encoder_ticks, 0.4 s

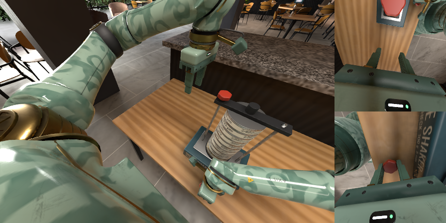R joints 93 8 -122 115 -134 76 -4, 316 -17 19, 0 0 -100, 99 12 0, 36. L joints 109 42 -73 109 157 -139 -150, 455 185 356, 1 0 -100, -100 6 -1, 50. Torso joints 262. Base. Camera 159 51 575, 51 43 -74, 64 -77 0
3106,2138,661,3352,522,2914,2005,36,3292,2527,1213,3288,3832,466,337,50,262,0,0,2048

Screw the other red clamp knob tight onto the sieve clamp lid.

3120,2140,670,3365,532,2922,2004,0,3193,2656,1219,3388,3708,546,421,50,262,0,0,2048
